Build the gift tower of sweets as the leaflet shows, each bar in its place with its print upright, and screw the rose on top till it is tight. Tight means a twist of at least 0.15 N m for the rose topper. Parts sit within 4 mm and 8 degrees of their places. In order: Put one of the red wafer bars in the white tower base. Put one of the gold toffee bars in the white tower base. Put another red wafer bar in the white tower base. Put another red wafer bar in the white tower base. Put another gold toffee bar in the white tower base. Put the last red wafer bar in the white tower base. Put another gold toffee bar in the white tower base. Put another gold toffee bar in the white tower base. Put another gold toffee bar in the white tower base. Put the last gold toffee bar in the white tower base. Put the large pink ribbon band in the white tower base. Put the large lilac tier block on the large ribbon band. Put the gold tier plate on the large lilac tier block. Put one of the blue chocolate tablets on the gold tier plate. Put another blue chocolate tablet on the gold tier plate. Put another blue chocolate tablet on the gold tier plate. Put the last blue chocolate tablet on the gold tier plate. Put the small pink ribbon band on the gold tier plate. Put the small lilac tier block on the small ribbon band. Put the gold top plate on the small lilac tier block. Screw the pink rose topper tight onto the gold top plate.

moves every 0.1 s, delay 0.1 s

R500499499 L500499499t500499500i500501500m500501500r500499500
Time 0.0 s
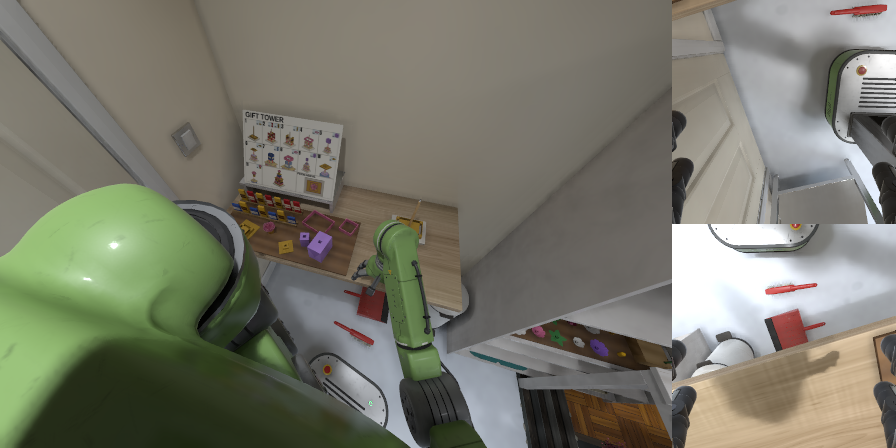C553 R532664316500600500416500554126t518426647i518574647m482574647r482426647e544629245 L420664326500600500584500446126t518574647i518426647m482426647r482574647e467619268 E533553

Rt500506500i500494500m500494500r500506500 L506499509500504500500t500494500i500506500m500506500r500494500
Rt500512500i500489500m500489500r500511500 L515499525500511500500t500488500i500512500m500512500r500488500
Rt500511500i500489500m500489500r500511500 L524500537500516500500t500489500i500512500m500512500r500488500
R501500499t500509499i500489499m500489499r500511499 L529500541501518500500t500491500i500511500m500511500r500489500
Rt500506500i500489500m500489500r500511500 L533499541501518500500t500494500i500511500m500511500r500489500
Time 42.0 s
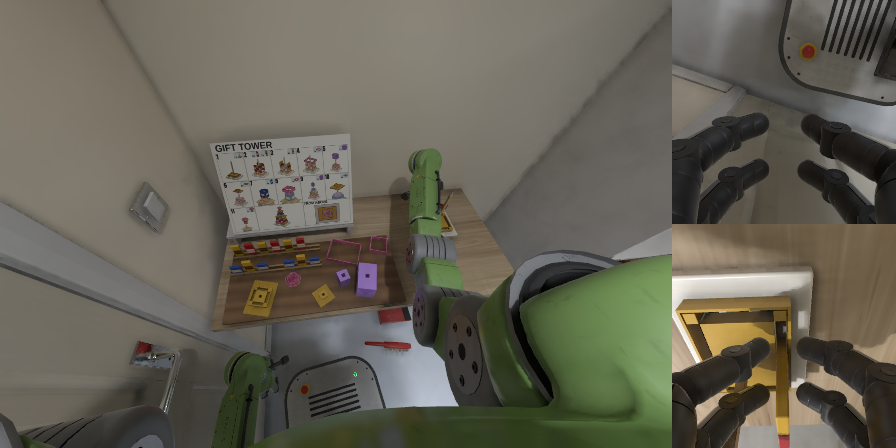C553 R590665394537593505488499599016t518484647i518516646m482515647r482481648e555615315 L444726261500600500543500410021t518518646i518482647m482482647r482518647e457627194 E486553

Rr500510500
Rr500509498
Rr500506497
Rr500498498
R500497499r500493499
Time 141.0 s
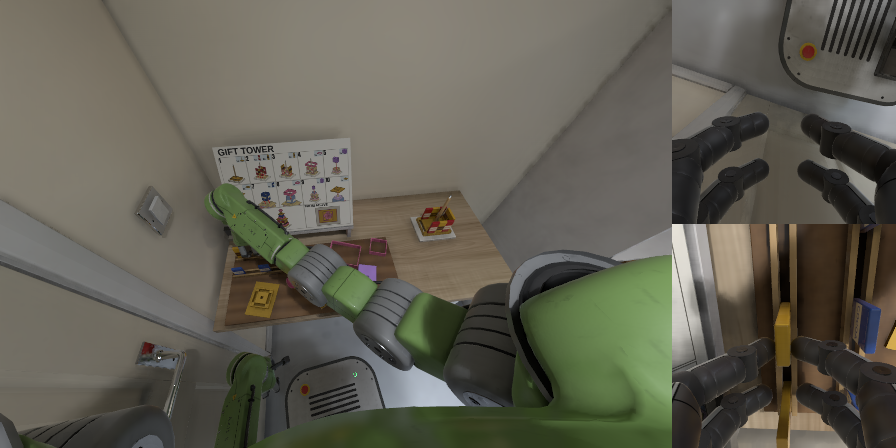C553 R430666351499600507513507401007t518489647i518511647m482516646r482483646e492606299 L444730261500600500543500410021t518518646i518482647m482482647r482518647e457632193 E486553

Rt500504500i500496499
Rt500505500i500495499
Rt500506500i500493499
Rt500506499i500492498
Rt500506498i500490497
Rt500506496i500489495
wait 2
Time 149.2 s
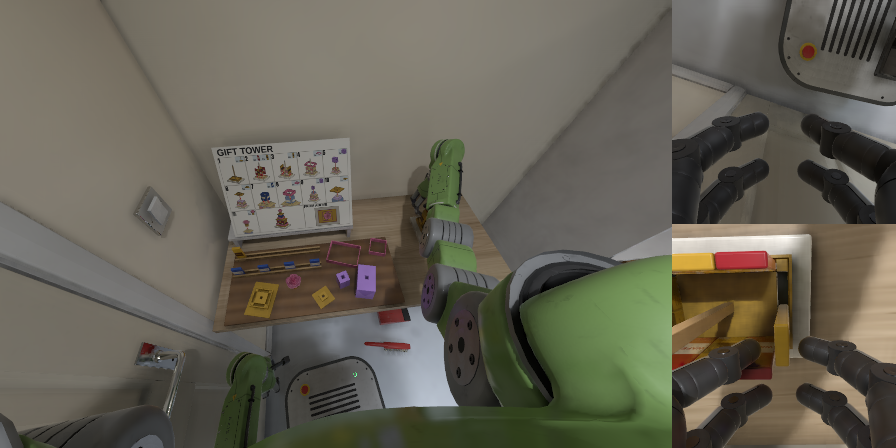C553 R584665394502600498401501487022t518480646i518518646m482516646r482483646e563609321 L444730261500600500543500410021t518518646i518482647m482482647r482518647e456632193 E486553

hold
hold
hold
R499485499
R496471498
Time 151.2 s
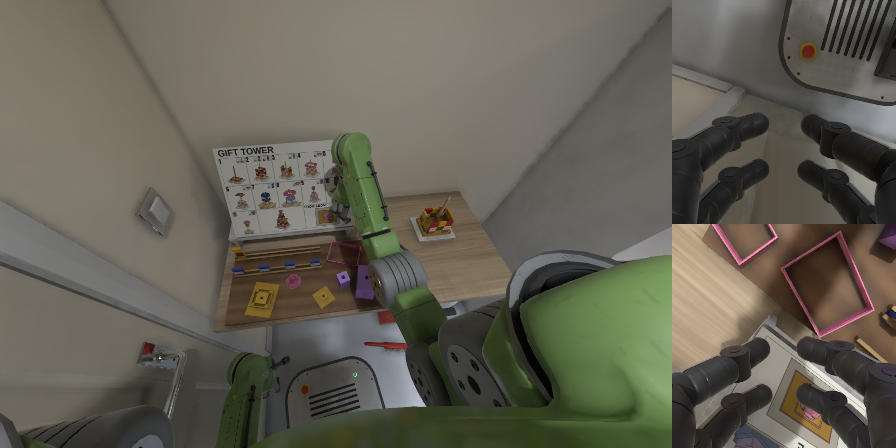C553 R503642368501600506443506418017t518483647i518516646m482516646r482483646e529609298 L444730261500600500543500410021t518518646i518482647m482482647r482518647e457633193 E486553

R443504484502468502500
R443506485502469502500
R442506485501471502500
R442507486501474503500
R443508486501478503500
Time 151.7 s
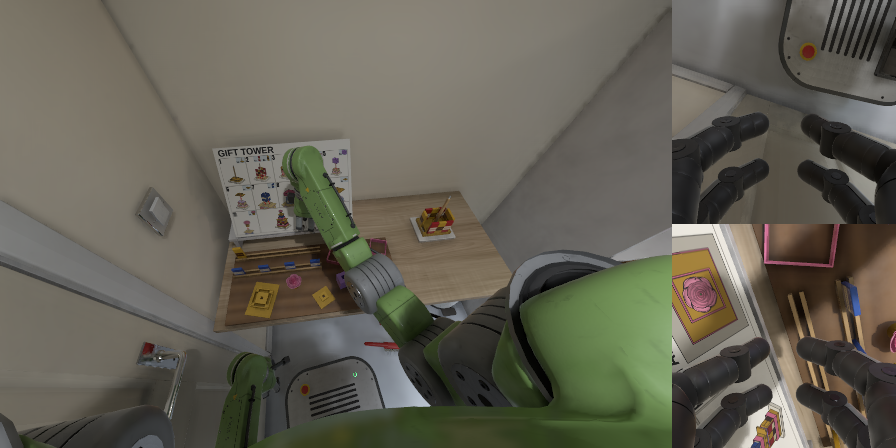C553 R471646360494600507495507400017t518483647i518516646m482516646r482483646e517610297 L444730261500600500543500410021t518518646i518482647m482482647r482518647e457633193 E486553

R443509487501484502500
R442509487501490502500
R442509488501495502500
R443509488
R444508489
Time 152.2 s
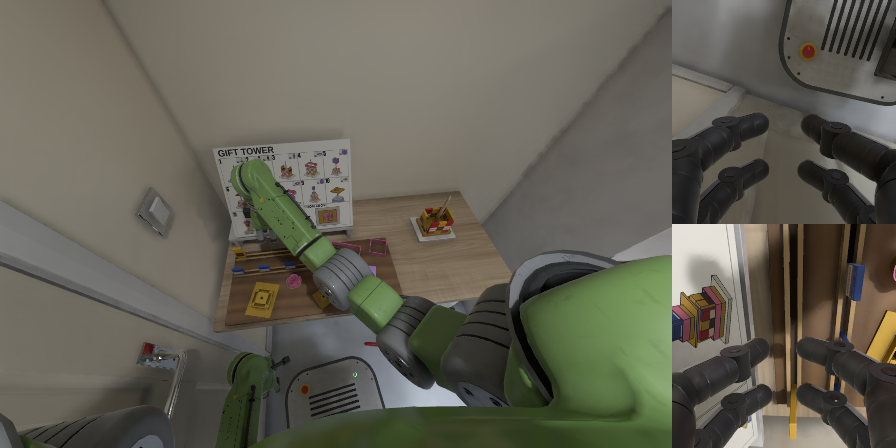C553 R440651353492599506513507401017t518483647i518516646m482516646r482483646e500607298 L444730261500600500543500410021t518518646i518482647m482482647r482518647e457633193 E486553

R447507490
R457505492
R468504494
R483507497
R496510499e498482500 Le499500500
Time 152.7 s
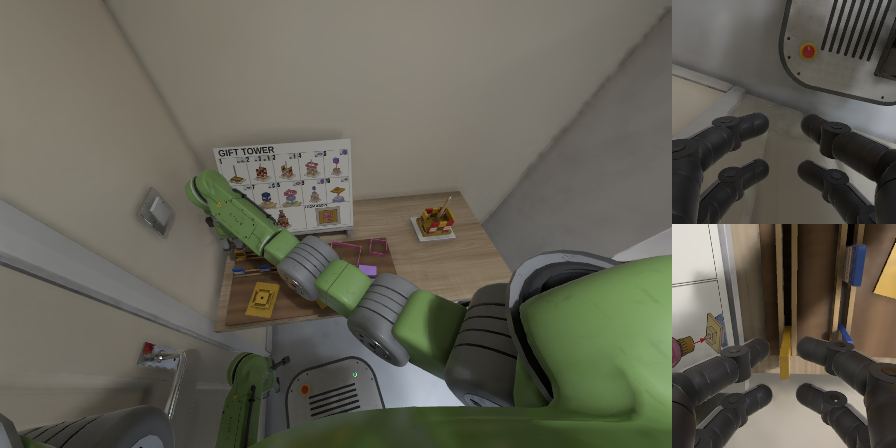C553 R419655349491599507513508401017t518483647i518516646m482516646r482483646e487599300 L445731261500600500543500410021t518518646i518482647m482482647r482518647e457633193 E486553

R502508500e501486500
hold
hold
hold
hold
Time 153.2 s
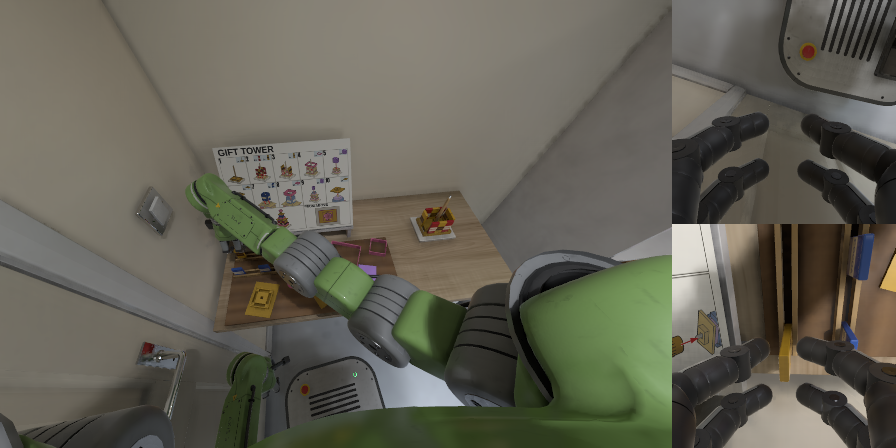C553 R419657349491599507513508401017t518483647i518516646m482516646r482483646e487595299 L444730261500600500543500410021t518518646i518482647m482482647r482518647e457633193 E486553

hold
R503499500
R504499500
hold
hold
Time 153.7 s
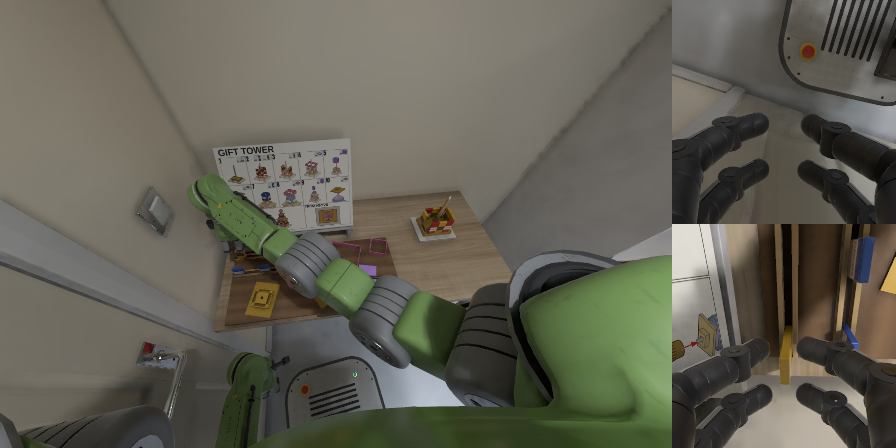C553 R419657349490599507513508401017t518483647i518516646m482516646r482483646e488595299 L444730261500600500543500410021t518518646i518482647m482482647r482518647e457633193 E486553

hold
hold
R501507499
R501515499499501500500
R501518499
R501516500
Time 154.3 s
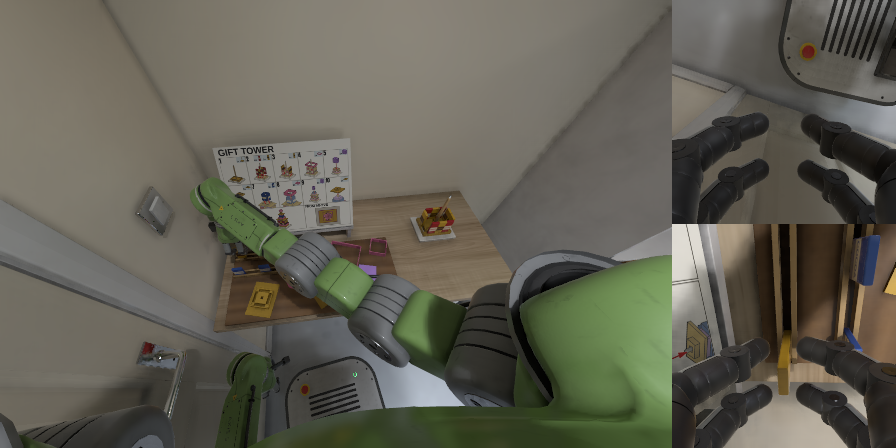C553 R419662349491599506512507401017t518483647i518516646m482516646r482483646e487596300 L444730261500600500543500410021t518518646i518482647m482482647r482518647e457633193 E486553

R501513499
R501508499
R501504499
R501501499
hold
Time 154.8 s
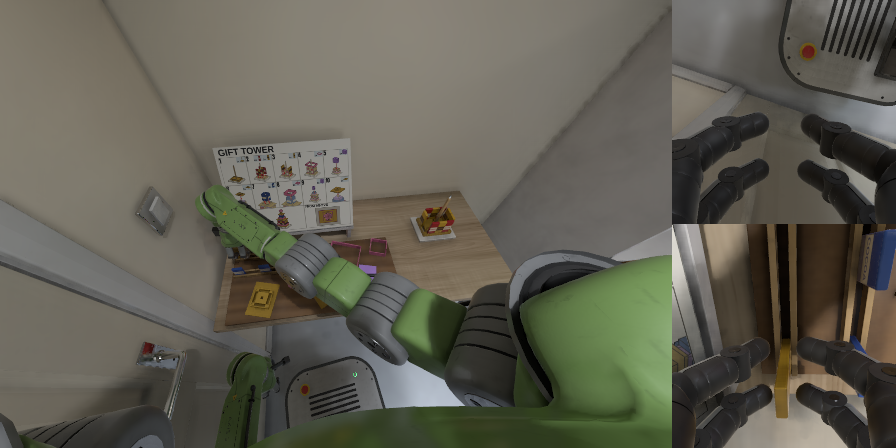C553 R419667349491599506512507401017t518483647i518516646m482516646r482483646e487597300 L445730261500600500543500410021t518518646i518482647m482482647r482518647e457633193 E486553

hold
hold
Rm500494500r500507500
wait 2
Rm500497500r500503500
Rm500496500r500503500
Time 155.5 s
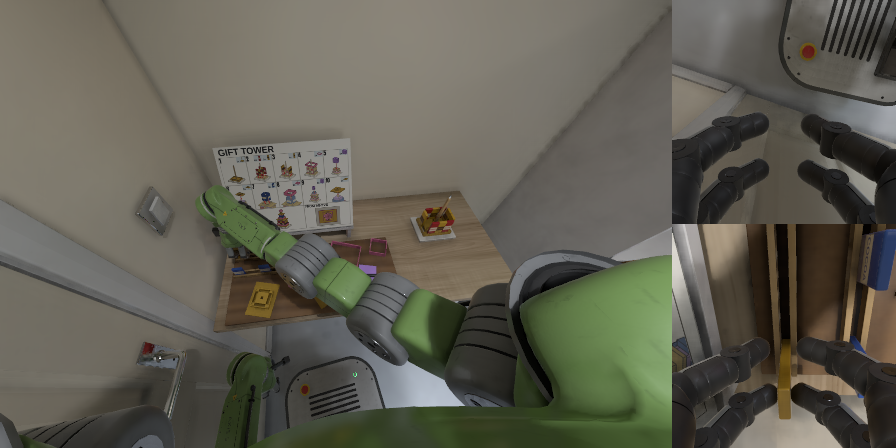C553 R419667349491599506512507401017t518483647i518516646m482511647r482489647e487598300 L444730261500600500543500410021t518518646i518482647m482482647r482518647e457633193 E486553

Rm500495500r500505500
Rm500493499r500506499
Rm500493498r500508498
Rm500492497r500509497
Rm500492496r500509496
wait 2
R502495500
R502489500
R501481499
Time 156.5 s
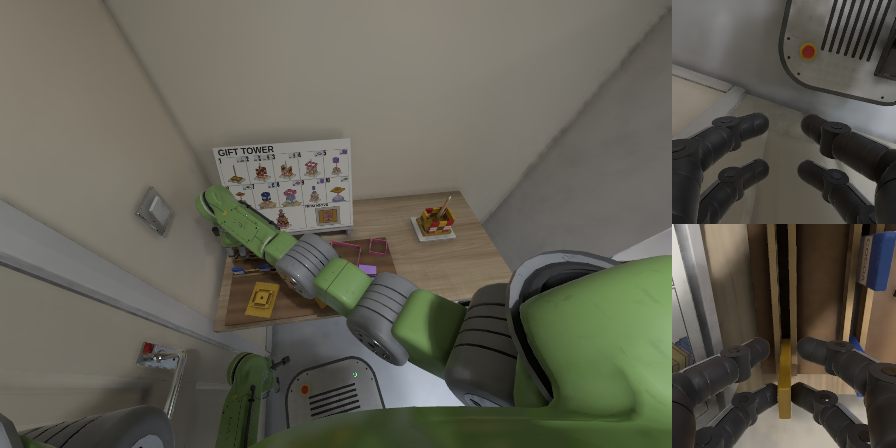C553 R419665349491599506512507401017t518483647i518516646m482511647r482490647e488597300 L445730261500600500543500410021t518518646i518482647m482482647r482518647e457633193 E486553

R501474499
R501464499
R501460499
R501466499
R501476499
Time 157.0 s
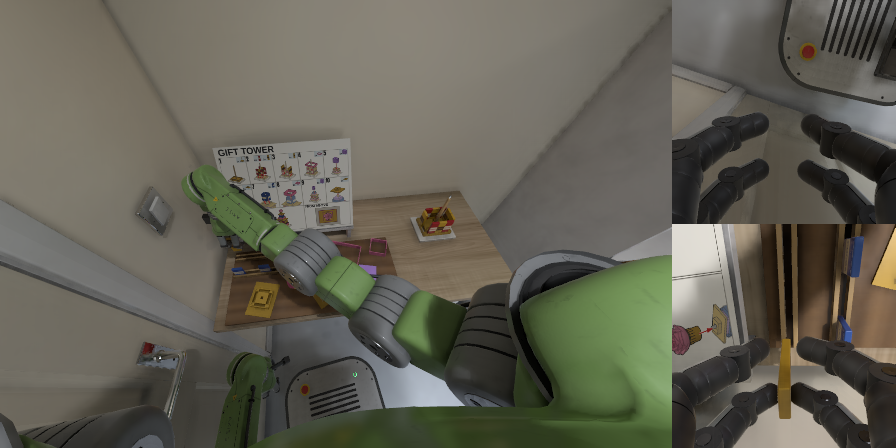C553 R419648349490599506512507401017t518483647i518516646m482511647r482490647e487592300 L444730261500600500543500410021t518518646i518482647m482482647r482518647e457633193 E486553

R501487499
hold
hold
hold
R502496499e500501500 L501496499e500494501
R502491499 L501491499e500490501
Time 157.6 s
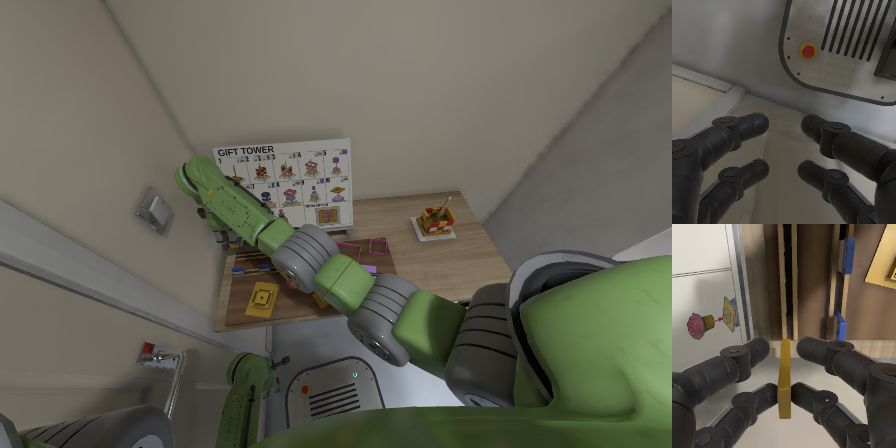C553 R419645349491599506512507401017t518483647i518516646m482511647r482490647e487590300 L445730261500600500543500410021t518518646i518482647m482482647r482518647e457633193 E486553

R501489500 L501490499e500489501
R501494499e500486500 L501494500
Re500490500 Le501498501
R501499499e499498500 Le501504498
Re500502500
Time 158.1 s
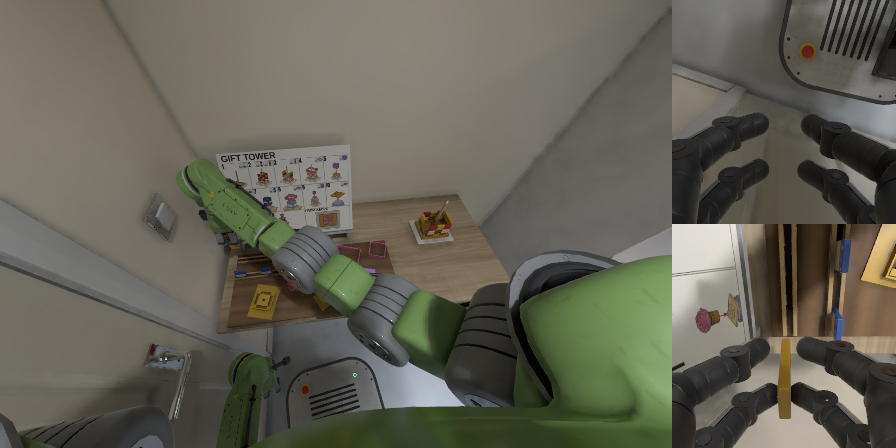C553 R419647349491599506512507401017t518483647i518516646m482511647r482490647e487591300 L444732261500600500543500410021t518518646i518482647m482482647r482518647e457633194 E486553

Re499499501 Le501500499
hold
hold
B500500499
B495503490
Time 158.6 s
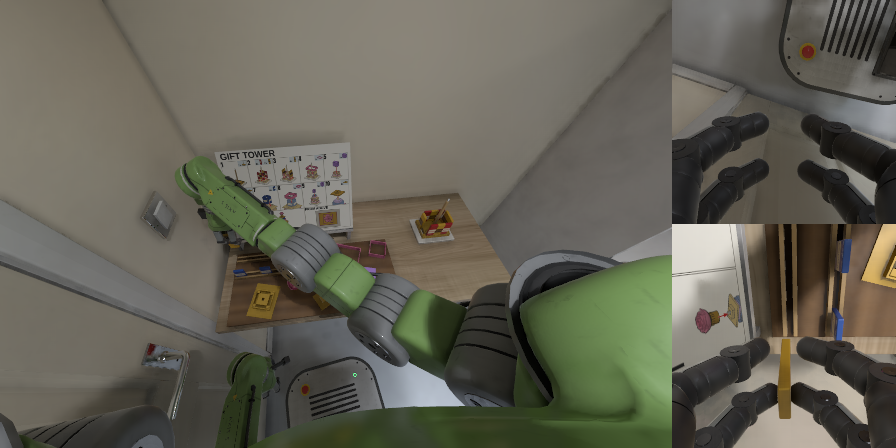C553 R419645349491599506512507401017t518483647i518516646m482511647r482490647e487590300 L445731261500600500543500410021t518518646i518482647m482482647r482518647e457633193 E486553

B488507475
B482511462
B482511461
B487508472
hold
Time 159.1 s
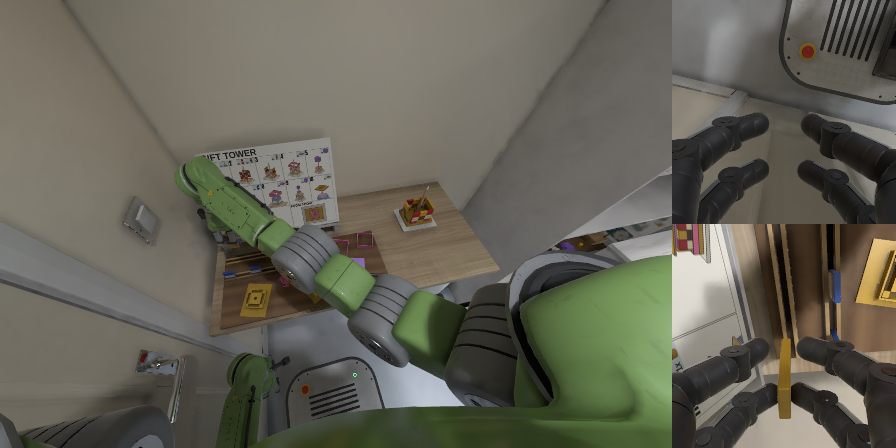C553 R419645350491599506512507401017t518483647i518516646m482511647r482490647e487590301 L444730262500600501543501410021t518518646i518482647m482482647r482518647e457633195 E486553

hold
hold
hold
hold
hold
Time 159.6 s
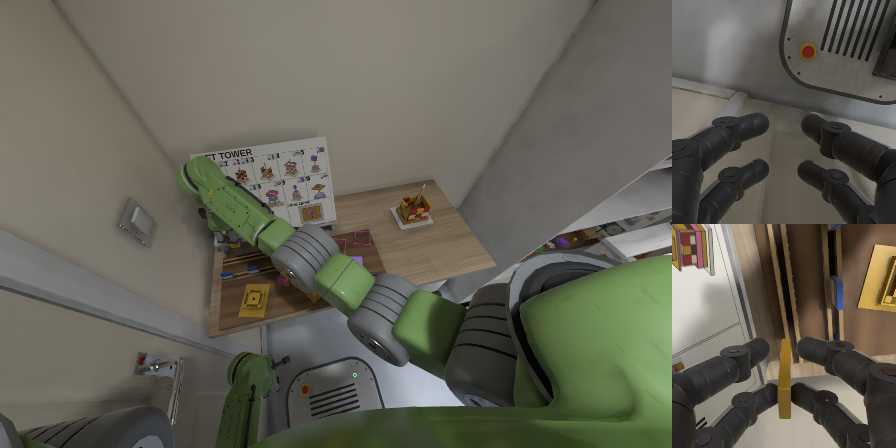C553 R419646349491599505512507401017t518483647i518516646m482511647r482490647e487590299 L444731260500600500543500410021t518518646i518482647m482482647r482518647e457633192 E486553

hold
hold
hold
hold
R516500503500501500500
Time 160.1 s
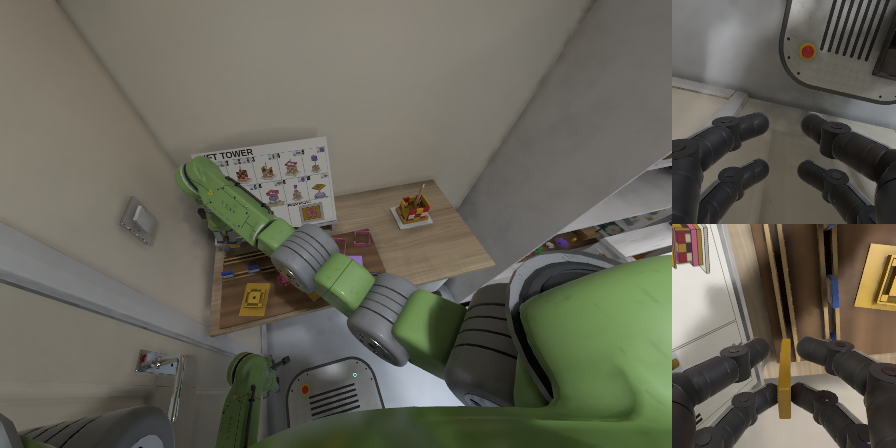C553 R419646349491599506512507401017t518483647i518516646m482511647r482490647e487590300 L445731261500600500543500410021t518518646i518482647m482482647r482518647e457633193 E486553

R532501505500503500500
R545502507500507500500
R552502510500511500500
R555502512499513500500
R555502514499514500500
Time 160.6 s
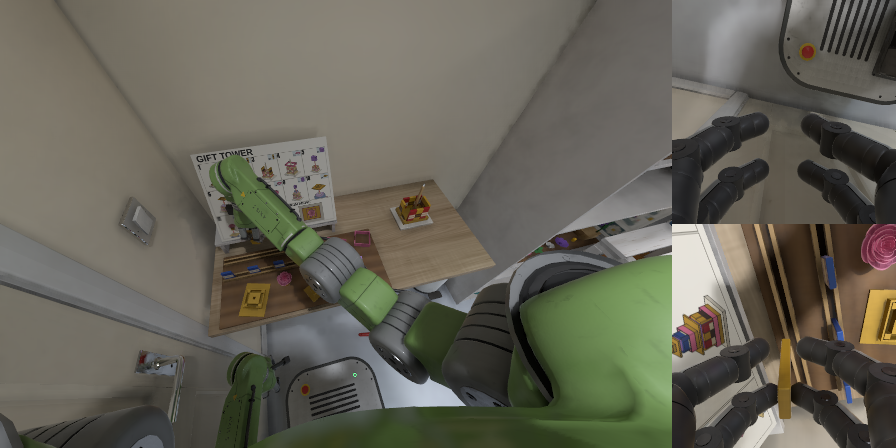C553 R442647355491599507497507400017t518483647i518516646m482511647r482490647e502600298 L444730261500600500543500410021t518518646i518482647m482482647r482518647e457633194 E486553

R555503514499515499500
R555503513499516499500
R555502513499516499500
R556501513499516499500
R555501514499517499500
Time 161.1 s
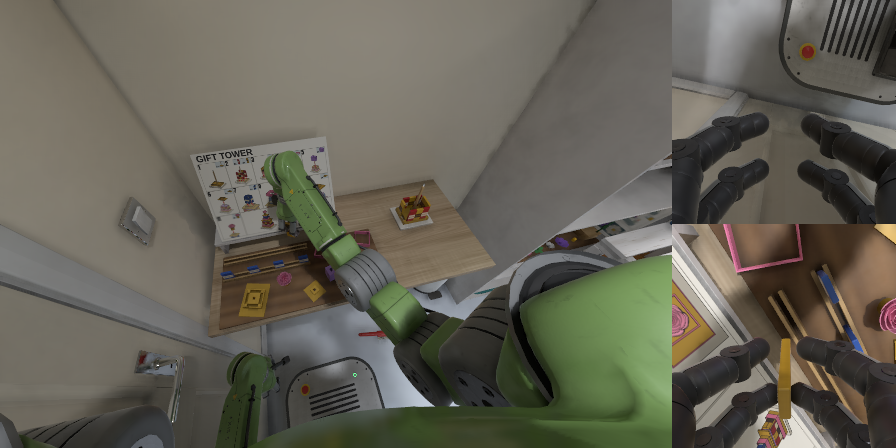C553 R468648362493599508472506404017t518483647i518516646m482511647r482490647e515606296 L444731261500600500543500410021t518518646i518482647m482482647r482518647e457633193 E486553

R554502514499517499500
R555502514500517499500e522503500
R555502515500517500500e522502501
R554502515499517500500e520502503
R553502515500517499500e519502504
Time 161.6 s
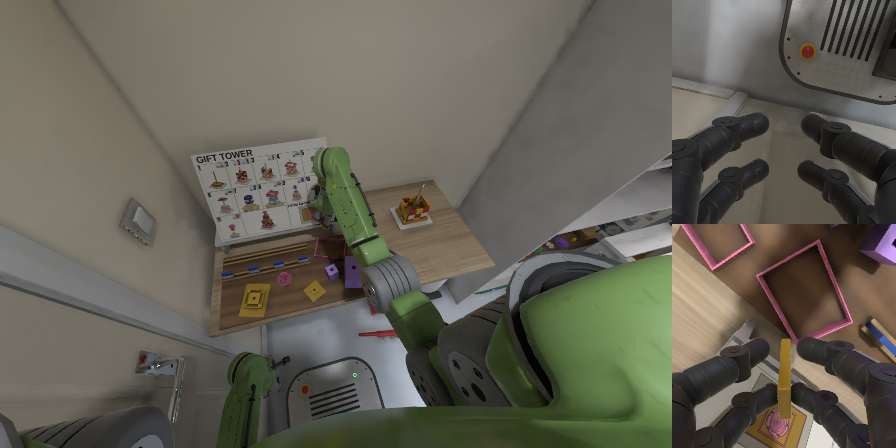C553 R500650371495599509441504420017t518483647i518516646m482511647r482490647e530610296 L444731261500600500543500410021t518518646i518482647m482482647r482518647e457633194 E486553

R553502515500517499500e518501505
R553503514500517500500e518501507
R553504514500516500500e518501507
R553504515500516500500
R553503516500516499500
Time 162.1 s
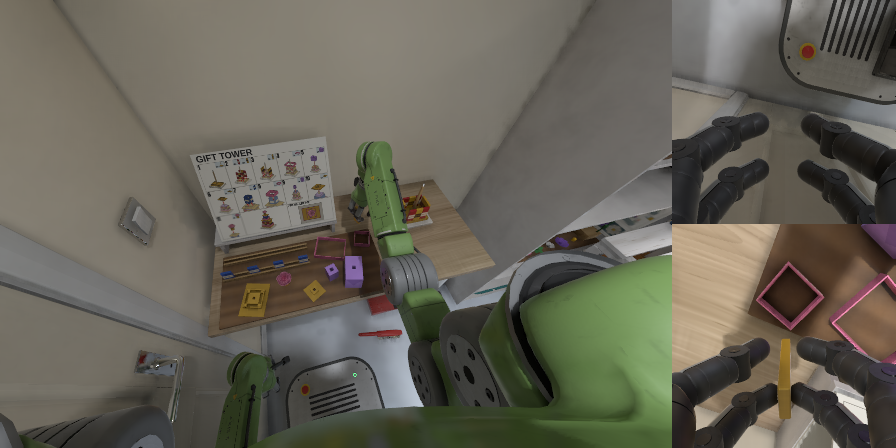C553 R528652380498600509419504442017t518483647i518516646m482511647r482490647e540610300 L444730261500600500543500410021t518518646i518482647m482482647r482518647e457633193 E486553

R553504516500516499500 L500500499
R552506516500515500500
R551506515500514500500
R551507515501514499500
R548508515501513499500
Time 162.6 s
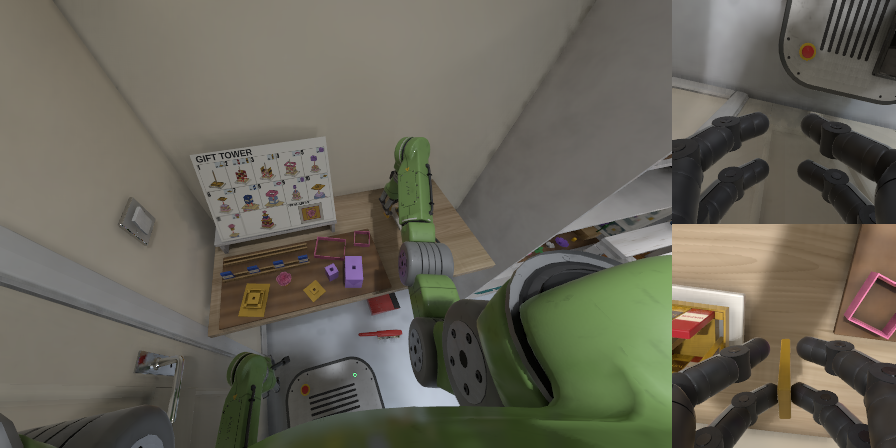C553 R554655388500600509407503464017t518483647i518516646m482511647r482490647e548609306 L444731261500600500543500410021t518518646i518482647m482482647r482518647e457633193 E486553

R539510512501510500500
R528511508501506500500
R517513504501503499500
R508511502
R502507500
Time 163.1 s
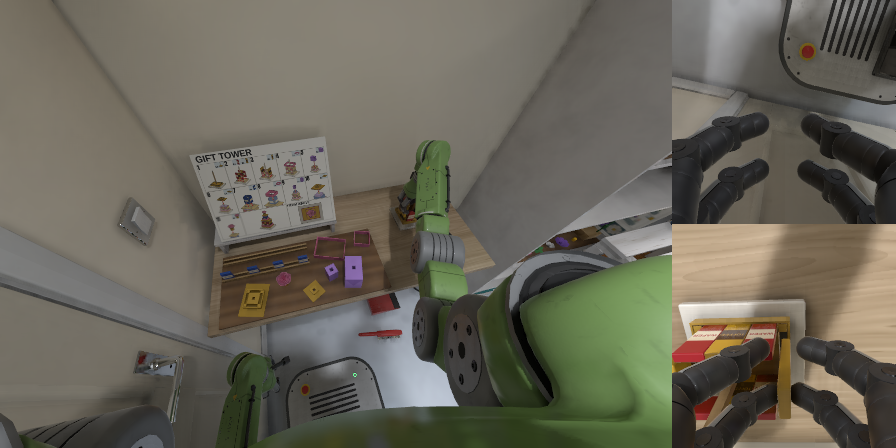C553 R570662393501600509403503477017t518483647i518516646m482511647r482490647e555609312 L444731261500600500543500410021t518518646i518482647m482482647r482518647e456633193 E486553

hold
hold
hold
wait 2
R499498498
R498498498
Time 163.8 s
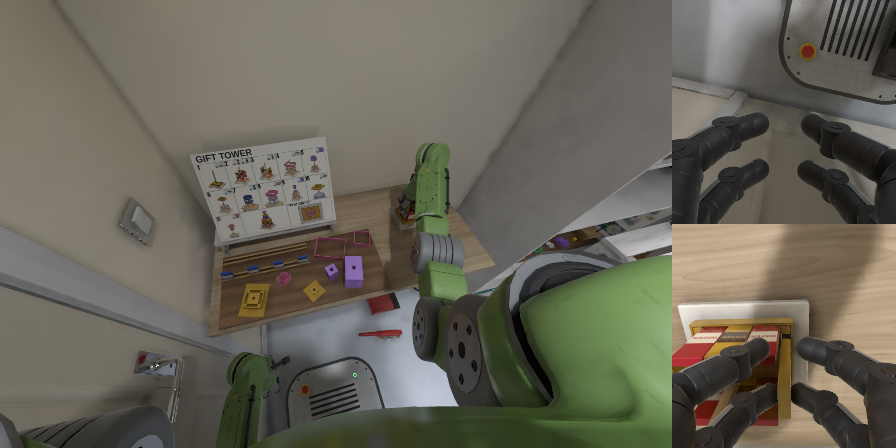C553 R571663393502600509403504477017t518483647i518516646m482511647r482490647e555610312 L444731261500600500543500410021t518518646i518482647m482482647r482518647e457633193 E486553

hold
hold
hold
R500503499500500501500
R500506500
R501504501
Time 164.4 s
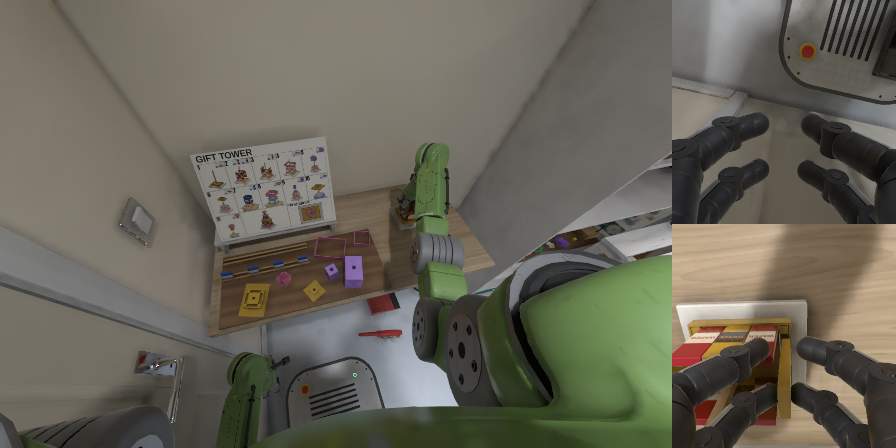C553 R570663393501600509403503477017t518483647i518516646m482511647r482490647e556610312 L444731261500600500543500410021t518518646i518482647m482482647r482518647e457633193 E486553

R500501502
R500500501500500500500
hold
R500502498
R500505498
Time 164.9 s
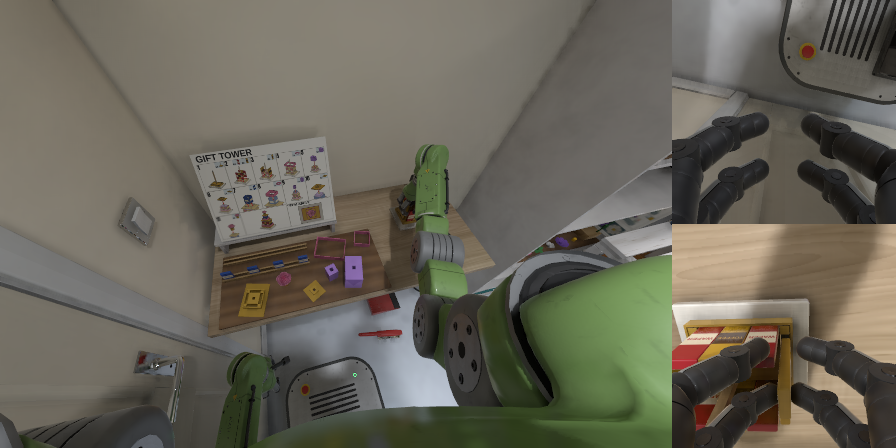C553 R571665394501600509403503477017t518483647i518516646m482511647r482490647e556610313 L444731261500600500543500410021t518518646i518482647m482482647r482518647e457633193 E486553

R500507498
R500508498
R500508499
R499506499
R499503499
